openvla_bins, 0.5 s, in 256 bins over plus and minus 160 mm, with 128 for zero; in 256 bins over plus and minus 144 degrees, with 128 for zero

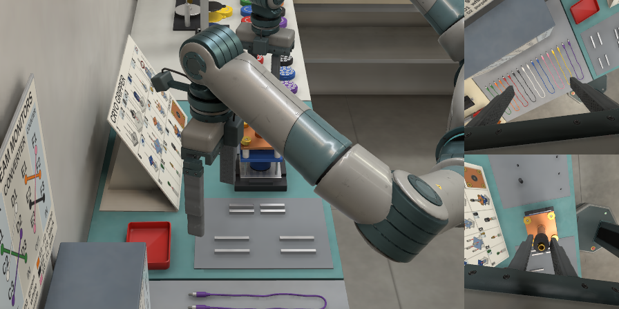R 74 -150 1851, -1 81 58, 95 19 -25, 39. L -31 73 1222, -1 82 58, 34 -54 77, 128. Base. Camera 1979, 1 -82 -58

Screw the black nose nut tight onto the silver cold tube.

127 125 126 128 95 105 78 128 128 128 128 128 128 255 128 128 128
